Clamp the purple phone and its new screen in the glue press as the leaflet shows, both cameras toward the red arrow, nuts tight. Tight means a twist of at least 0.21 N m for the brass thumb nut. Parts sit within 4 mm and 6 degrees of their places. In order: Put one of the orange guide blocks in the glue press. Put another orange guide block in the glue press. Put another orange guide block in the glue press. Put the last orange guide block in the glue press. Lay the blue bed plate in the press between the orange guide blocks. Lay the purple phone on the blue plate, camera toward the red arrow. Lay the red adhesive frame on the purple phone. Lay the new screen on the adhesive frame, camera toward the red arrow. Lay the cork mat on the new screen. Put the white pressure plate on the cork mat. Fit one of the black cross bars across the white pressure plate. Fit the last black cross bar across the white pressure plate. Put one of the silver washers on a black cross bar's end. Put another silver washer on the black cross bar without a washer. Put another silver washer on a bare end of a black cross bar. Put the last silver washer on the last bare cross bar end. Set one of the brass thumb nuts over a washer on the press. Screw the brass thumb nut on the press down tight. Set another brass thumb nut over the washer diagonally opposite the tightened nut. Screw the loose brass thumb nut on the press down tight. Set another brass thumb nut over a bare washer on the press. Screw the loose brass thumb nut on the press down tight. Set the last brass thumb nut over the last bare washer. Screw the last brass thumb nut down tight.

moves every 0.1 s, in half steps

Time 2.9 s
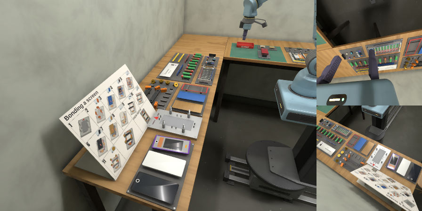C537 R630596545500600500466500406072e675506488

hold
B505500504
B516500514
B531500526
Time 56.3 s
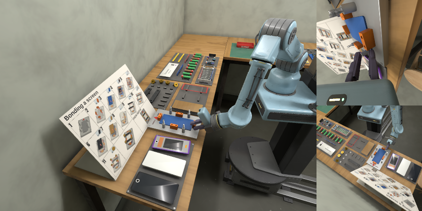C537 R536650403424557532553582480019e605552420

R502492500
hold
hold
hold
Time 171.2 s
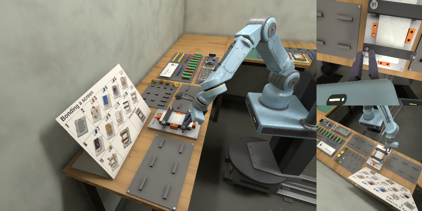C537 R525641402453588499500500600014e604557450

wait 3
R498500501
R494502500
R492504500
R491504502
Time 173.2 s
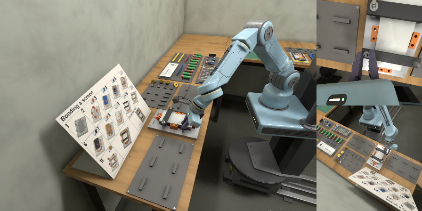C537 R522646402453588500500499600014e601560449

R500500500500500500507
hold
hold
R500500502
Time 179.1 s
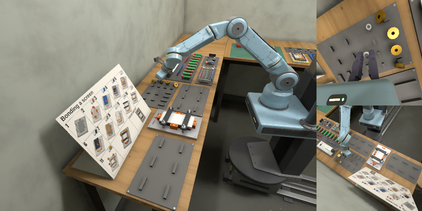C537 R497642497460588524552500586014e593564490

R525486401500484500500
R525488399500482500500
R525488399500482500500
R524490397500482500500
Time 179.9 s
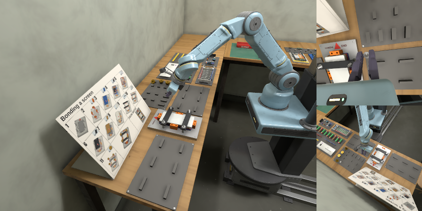C537 R508638451454588513527500596014e600556472

R522508411500484500500
R519514422500486500500
R510516453
R501512486
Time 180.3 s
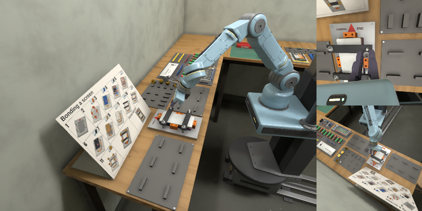C537 R512640435453588508518500598014e600556465

R500504502
hold
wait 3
R498500500
R496502501
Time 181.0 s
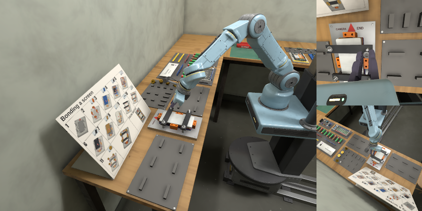C537 R511641435453588508518500598014e600557465

R493502502
R493502504500500498500
R493502504
R493502504
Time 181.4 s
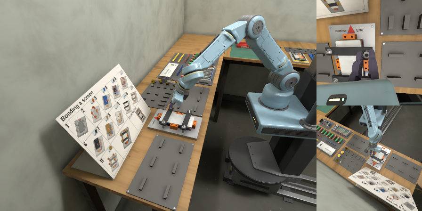C537 R510641436454589508518500598014e598558465

R495504503
R498508501498498500500
R498512500
R500512500500500500500
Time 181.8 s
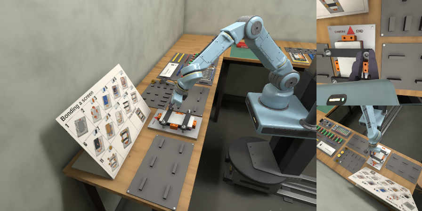C537 R509643436454589507517501599014e597559466

R500512500
R500510500
R500508500
hold
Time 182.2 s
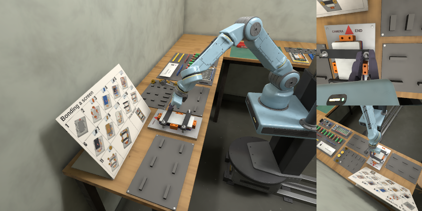C537 R509645436454589508517500599014e597560465

hold
hold
R500500500500500500510
R500500500500500500508
hold
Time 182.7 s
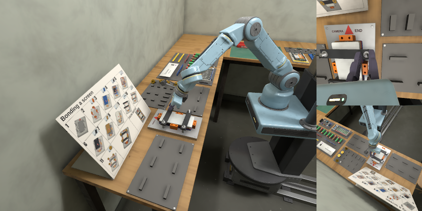C537 R509645436454589508517500599022e597560465

hold
R500498502
hold
R501484502
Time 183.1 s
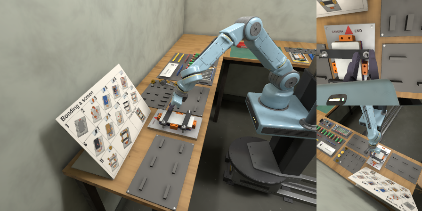C537 R509645437454589508517500599022e597560465

R501456502
R496442517500504500503
R486450542500510500500
R477470568500516500500
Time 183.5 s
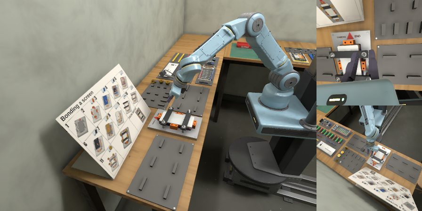C537 R507634443455589510522500598025e599556468

R472486590500522500500
R469500601500526500500
R466506603500526500500
R469508601500524500500
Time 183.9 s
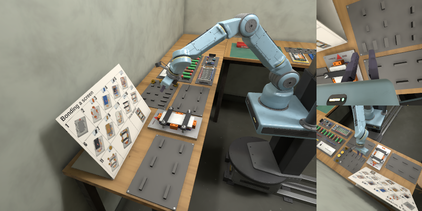C537 R501634465457589518540500592025e597558475

R469512600500524500500
R469516601502524500500
R469522600502524500500
R470524598500524500500
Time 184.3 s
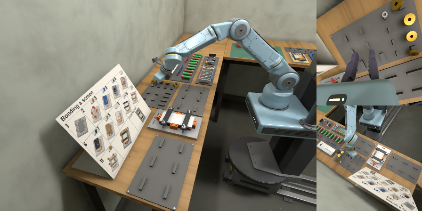C537 R494638487462589526556500583025e591564482

R468528595500524500500
R471532594500524500500
R473534586500522500500
R480530565501516502500
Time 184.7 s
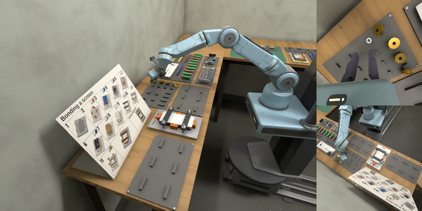C537 R488645507467589532570500572025e584575489

R491520529
R499508504
hold
hold
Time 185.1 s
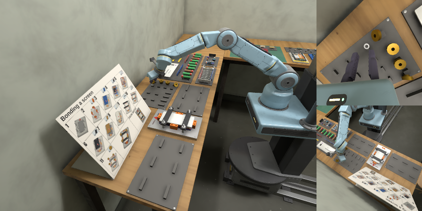C537 R487647509467588533571500571025e583577490

hold
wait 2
R495512505500488500496
R491524510500476498500
R488528514499476498500
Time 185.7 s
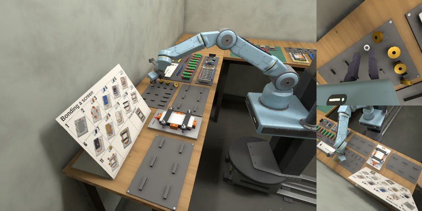C537 R486650510464588530564500577021e583578493

R489524510498482500500
R492522508
R493520504500496500500
R494512500
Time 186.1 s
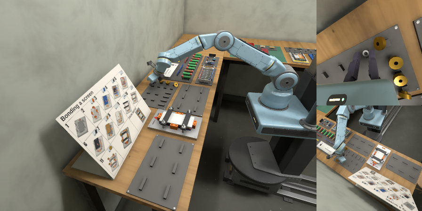C537 R484655512462589526557500582021e581582496

R496504499
hold
hold
R500500500500500500490
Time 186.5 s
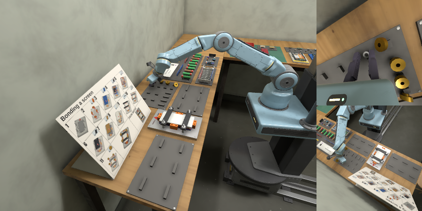C537 R484655512462589526557500582021e581583496

hold
hold
R500500500500500500494
hold
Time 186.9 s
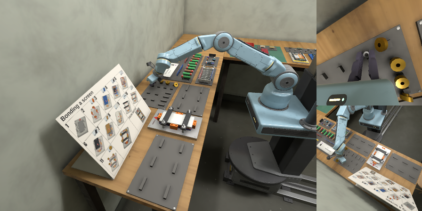C537 R484655512462589526557500582015e581583496

hold
R500474500
R503450497
R514442479500496500500
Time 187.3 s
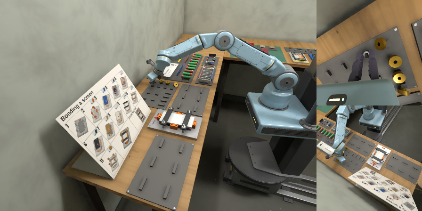C537 R484651512462589526557500582014e582580496

R528452455500490500500
R542466430500484500500
R549480417500480500500
R553488410500478500500
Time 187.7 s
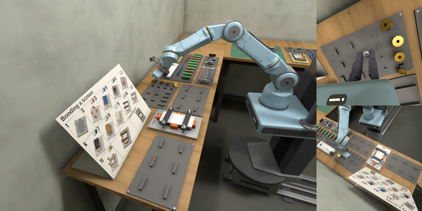C537 R492642498459588522547500588014e590567491

R556488409500478500500
R555488411500478500500
R555490411499478498500
R555492411499480498500
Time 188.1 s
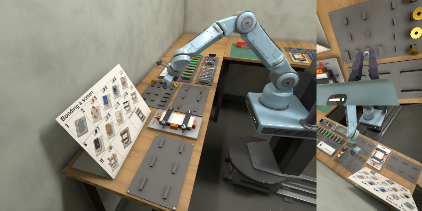C537 R504639478456588515531500595014e599557485

R554492408500480500500
R554494408500478500500
R555496411500478500500
R555498413500478500500
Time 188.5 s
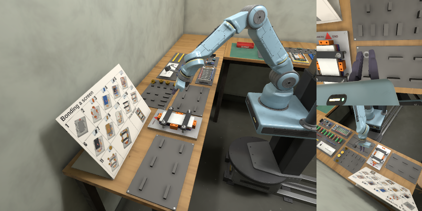C537 R516638457454588507515500599014e606550478

R553498410498478500500
R553500410499480498500
R555502411500480498500
R551508418500480500500
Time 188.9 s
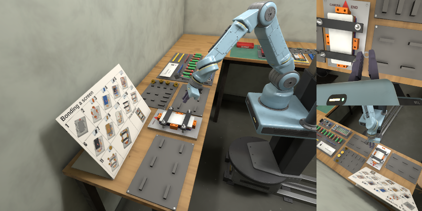C537 R528637437454589500499500600014e611546471

R542512430500482500500
R522514460500490500500
R507512487
R500506500
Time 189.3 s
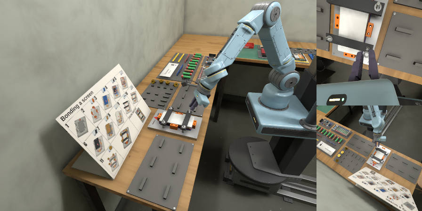C537 R534640427454589496491500600014e612546467

hold
hold
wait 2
R498500501
R496502501
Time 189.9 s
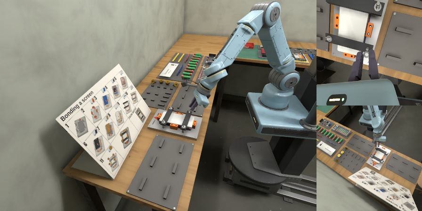C537 R534640428454589496491500600014e612546467

R494504500
R492504500
R491504502
R493506502
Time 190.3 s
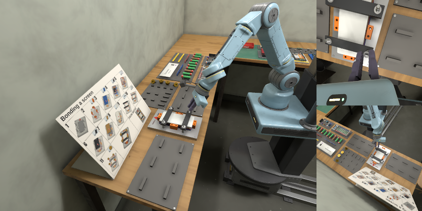C537 R532641428454589496491500600014e611547467

R496506501
R496508499
R498512500
R500512500
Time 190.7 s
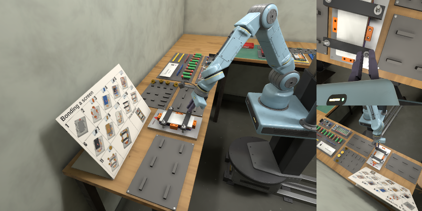C537 R531643428454589496491500600014e609548467

R502510500
R500510500
R500510500
hold
